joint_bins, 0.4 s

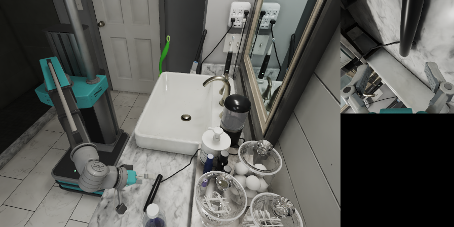R joints -44 174 166 54 -80 32, 558 703 58, -43 69 -58, -8 -67 -74, 70. Torso joints 572. Camera 905 853 672, -75 -15 -64, -19 98 -1

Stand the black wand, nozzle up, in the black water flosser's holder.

128 131 131 123 124 134 254 129
